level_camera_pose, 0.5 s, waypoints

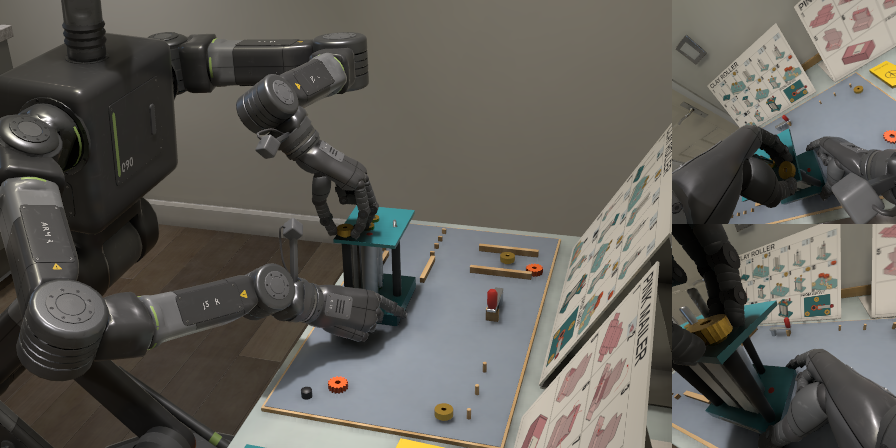R 6 795 1272, 24 64 73, 95 0 -31, 67, tips 16 -8 124, 16 102 125, 6 45 63, -10 43 56, -22 42 51. L -24 652 1287, 1 100 0, -99 1 14, 21, tips 15 -29 124, 24 -65 125, 6 -66 125, -10 -41 66, -21 -39 59. Base. Camera 821, -3 45 89, 100 6 0
R502699568524564573595500469067t500500500i500500500m500500500r500500500l500500500 L494663572501600500401501514021t500500500i500500500m500500500r500500500l500500500 B500500500

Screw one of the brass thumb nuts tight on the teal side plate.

R502699568524564573595500469052t500525503i500475504m500499501l501499500 L494663572500600500448500585004t501489496i499507498m500505498r500500495l501499496
